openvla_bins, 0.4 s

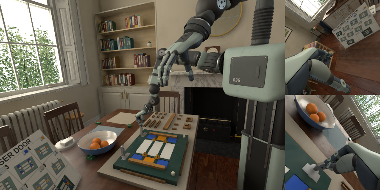R -12 203 1019, 5 97 23, -93 -4 37, 0, tips 12 33 104, 19 37 104, 5 39 103, -9 34 50. L 90 -40 393, 6 97 23, 90 -15 42, 81, tips 13 10 103, 18 -89 104, 3 -89 105, -11 -90 102. Base. Camera 539, -6 -97 -23

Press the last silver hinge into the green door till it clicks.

126 120 127 128 128 128 0 128 129 127 128 128 128 128 127 127 128 129 126 128 128 128 128 128 128 255 128 128 128 128 128 128 128 128 128 128 128 128 128 128 128
